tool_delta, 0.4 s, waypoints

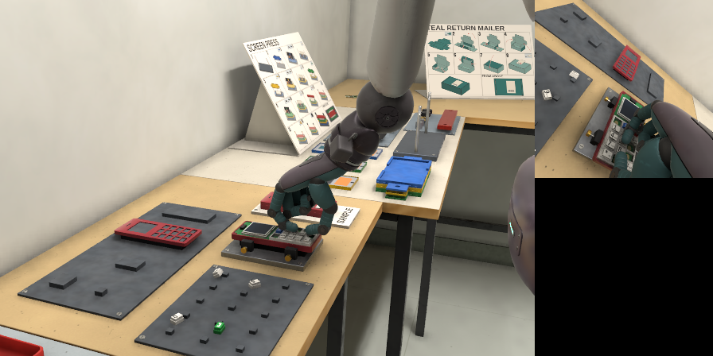R 55 357 803, 2 100 1, -91 1 41, 5, tips 18 31 107, 19 57 107, 6 45 63, -10 42 56, -22 42 51. Base. Camera 385, 0 31 95, 100 -1 0

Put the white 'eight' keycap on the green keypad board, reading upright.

R500500492500500499501t500500500i500501500m500500500r500500500l500500500
